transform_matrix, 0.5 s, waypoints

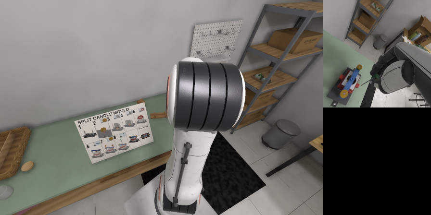R 352 -396 261, 1 0 -100, -23 -97 0, 4, tips 22 53 177, 34 77 178, 9 78 178, -14 60 80, -31 60 73. Base. Head -36 45. Camera -2 119 842, 57 -42 -70, -59 -81 0
matrix: 0.974 -0.228 0.007 0.352 -0.228 -0.974 0.003 -0.396 0.006 -0.004 -1.000 0.261; gripper: 0.004; thumb: 0.022 0.053 0.177; index: 0.034 0.077 0.178; middle: 0.009 0.078 0.178; ring: -0.014 0.060 0.080; little: -0.031 0.060 0.073
base: 0.000 0.000 0.000
head: -0.630 0.786

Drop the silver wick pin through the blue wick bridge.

matrix: 0.974 -0.227 -0.012 0.367 -0.227 -0.974 -0.015 -0.403 -0.008 0.017 -1.000 0.258; gripper: 0.000; thumb: 0.021 0.060 0.175; index: 0.033 0.074 0.177; middle: 0.009 0.074 0.176; ring: -0.015 0.061 0.079; little: -0.030 0.059 0.073
